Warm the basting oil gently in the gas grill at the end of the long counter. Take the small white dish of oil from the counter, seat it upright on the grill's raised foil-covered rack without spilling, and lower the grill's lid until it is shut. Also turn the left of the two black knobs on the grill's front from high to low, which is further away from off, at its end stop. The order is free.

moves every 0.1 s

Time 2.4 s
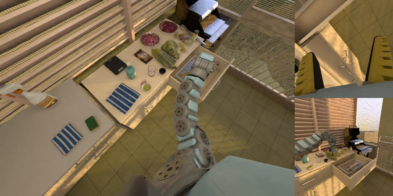C569 R590677358506600501544499410092e558618308

hold
R495501499501500500500
R488502499503499499500
R478503498505499498500
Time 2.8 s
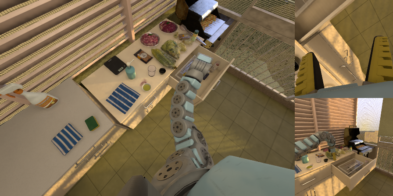C569 R587677357507600505545501411092e554619307

R471504497506499497500
R464506495507498496500
R461506495508498496500
R458507493508498495500
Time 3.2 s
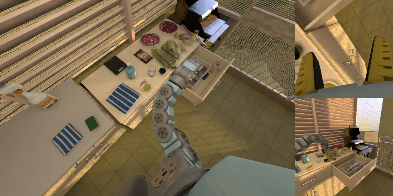C569 R571679355511598517547510412092e530622303

R458506494509498494500
R456506493509497495500
R456506494509496494500
R454506493509496493500
